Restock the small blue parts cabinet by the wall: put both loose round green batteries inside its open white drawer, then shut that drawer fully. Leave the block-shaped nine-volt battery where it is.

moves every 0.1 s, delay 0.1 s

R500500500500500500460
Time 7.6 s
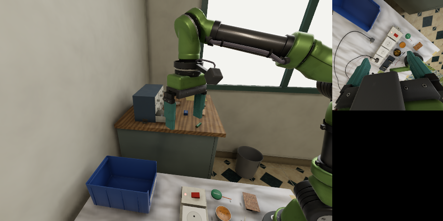C525 R511549338500600500581500559094e581515312

R502502506501497501460
R506506515502491502460
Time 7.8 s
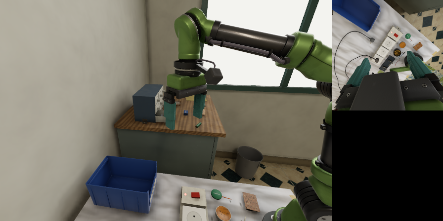C525 R512549339499600501579500561086e581515312

R512511527503484503460
R516515539505478505462
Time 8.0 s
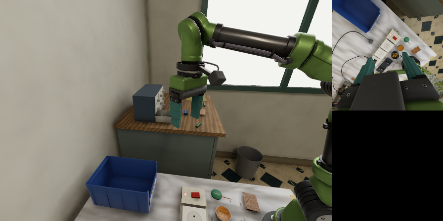C525 R514552345497600502572500570057e584514311

R519516545506475507500
R520516547505474507500
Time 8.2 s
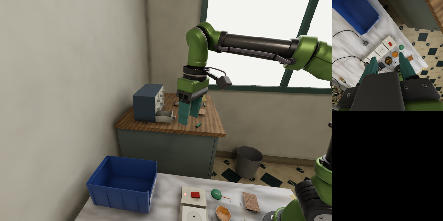C525 R517554352493600505561500579054e586514311

R520515547504473507500
R520514547504473508500
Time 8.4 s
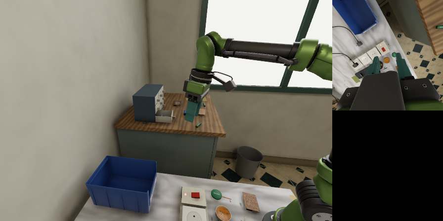C525 R522558362486599506544501590035e589514311

R520514546503473508500
R520515546502474508500
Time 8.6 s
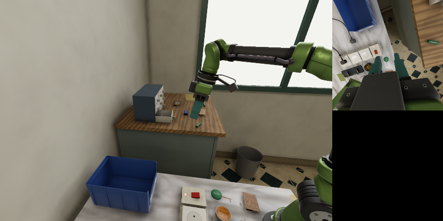C525 R527562375477597504520501598033e590514313

R520514546501474508500
R519514545500474508500
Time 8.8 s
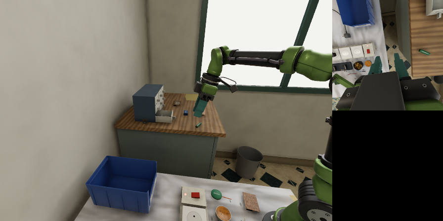C525 R531564383472596501506501600033e588514315

R519515545500474508500
R519516545499473508500
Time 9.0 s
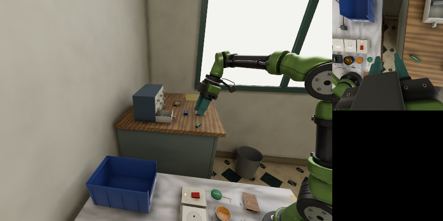C525 R535567393467594494486501599033e585516322

R519517544498473508500
R518519543497474508500
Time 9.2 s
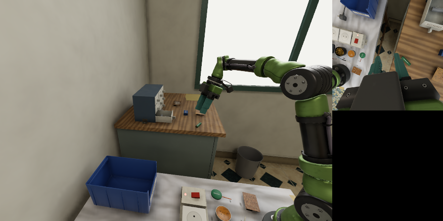C525 R540572405462591483462501592033e580523339

R516521540497475507500
R512524534497477506500
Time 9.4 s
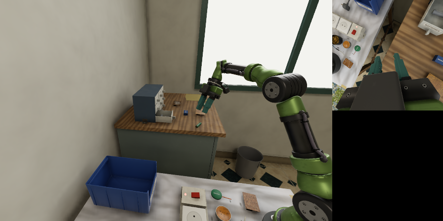C525 R543575412461589476449501586033e580527346

R508525527497479506500e509549551
R502525515497483505500e513540538
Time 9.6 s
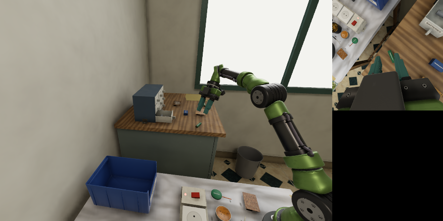C525 R546581419463587467435501576033e581537359

R499520505498489503500e513526522
R498509501499495501500e508512509
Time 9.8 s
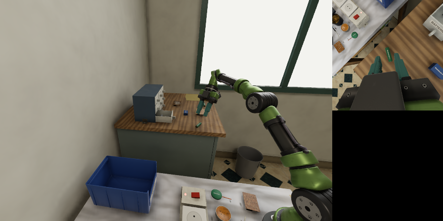C525 R546586422464584460426500568033e584546368

hold
R500500500
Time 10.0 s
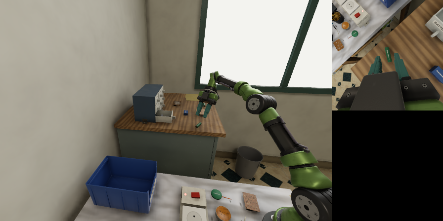C525 R546588422465584459425501566033e586549371

hold
R499502499
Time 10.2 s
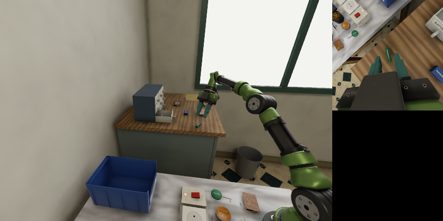C525 R546588422465584459425500566033e586549371

R496508496
R494515493501499500500e506490494
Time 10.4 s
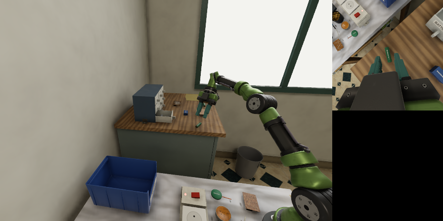C525 R545589421465584459425500566033e586548370

R492521491
R492522490
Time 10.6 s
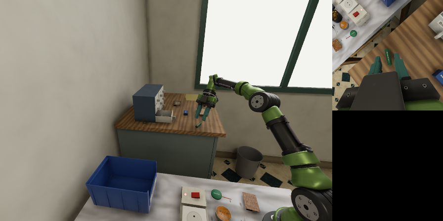C525 R544592420465584459424500565033e587547369

R493517492
R496510495500500500467
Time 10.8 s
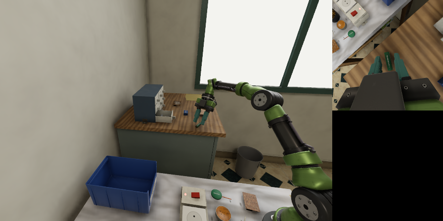C525 R542597417465584459424500565033e588545368

R498505497
hold
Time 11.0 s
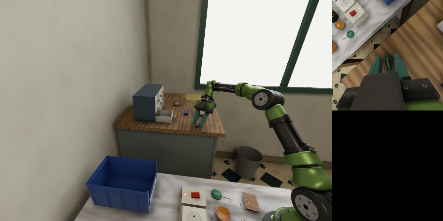C525 R541599416465584459424500565033e588544367

hold
R500500500
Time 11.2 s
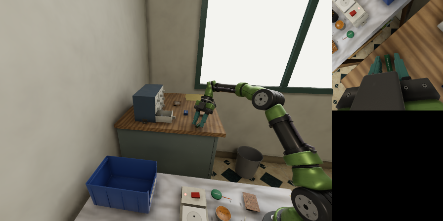C525 R541599416465584459424500565030e588544367

hold
hold
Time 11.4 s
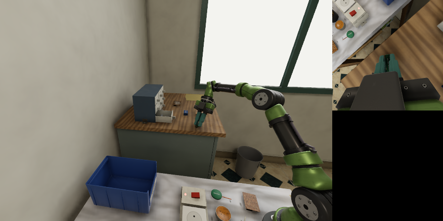C525 R541599416465584459424500565013e588544367

hold
hold
R499492502
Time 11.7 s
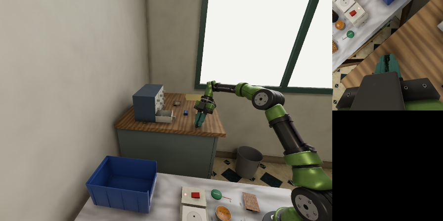C525 R541599416465584459424500565012e588544367

R497483505500503500500
R488476510500510500500
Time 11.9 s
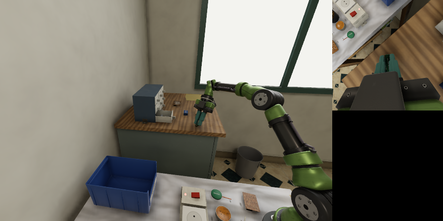C525 R541597417465584460424500566012e588544367

R477473515500518500500
R468476516500523501500
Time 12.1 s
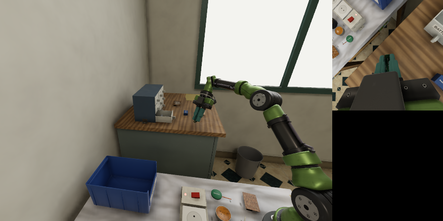C525 R536590421460584465435500576012e585545368

R463481516500525501500
R459485516500525501500
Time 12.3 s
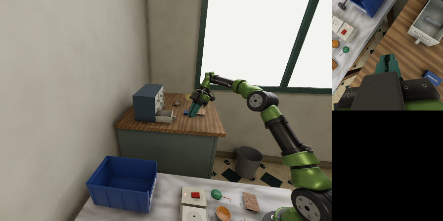C525 R528585424453584473450500587012e582545367

R458489516500526501500
R457493516501526501500
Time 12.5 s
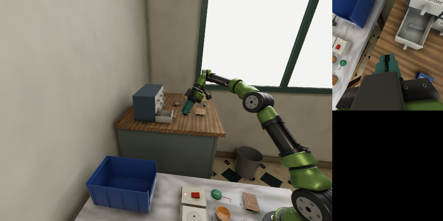C525 R519583428449584482468500595012e578546367

R457496516501526501500
R457500515500525501500
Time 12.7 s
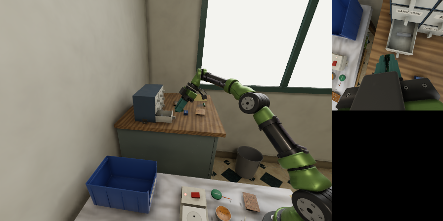C525 R509582431446584493486499599012e574547366

R460503513500523501500
R470506510501519501500
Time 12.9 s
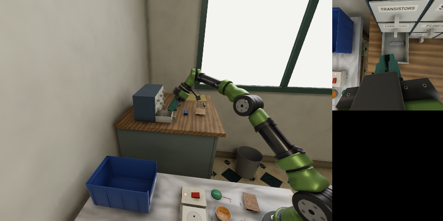C525 R502582433445584500500500600012e571548366

R481508506501513501500
R490505503501507501500
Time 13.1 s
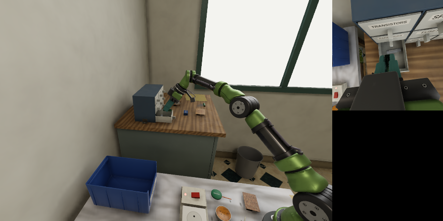C525 R496584435445583508513499599012e567549365

R497502501500502500500
hold
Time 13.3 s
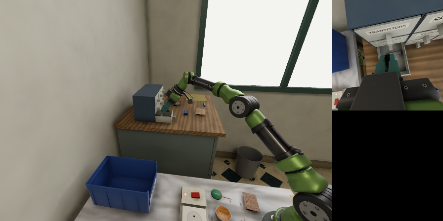C525 R495584435445583510517499599012e566548364

hold
R500507500500500499500
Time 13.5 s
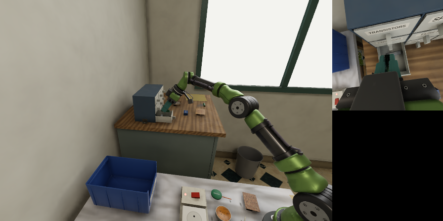C525 R495584435445583510516499599012e566548364

R501514500
R501519500500500498500
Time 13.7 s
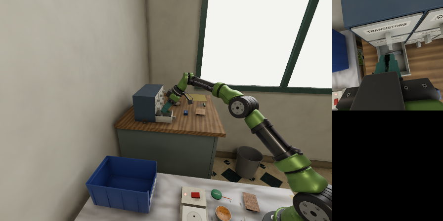C525 R495588435446583510516499599012e566548364

R502521500
R502520499
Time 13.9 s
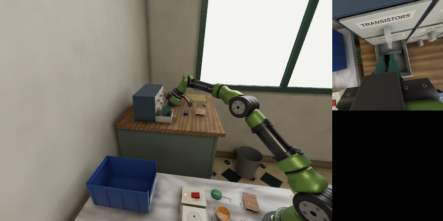C525 R495592435447584510516499599012e566548364

R502515500
R501510500
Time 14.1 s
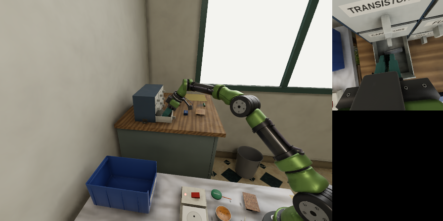C525 R495595435447584510516499599012e567547363

R500507500500500499510
R500503500500500499506
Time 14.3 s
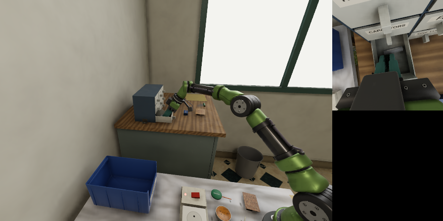C525 R496597435447584510516499599012e567547364

hold
hold
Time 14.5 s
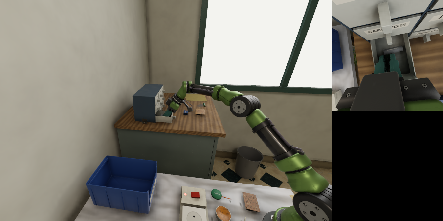C525 R496597435448585510516499599020e567548364

hold
hold
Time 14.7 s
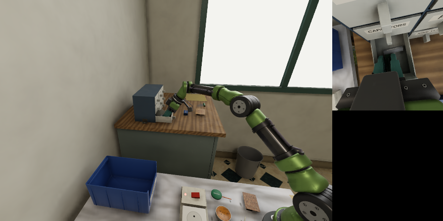C525 R496597435448585510516499599018e567548364

hold
hold
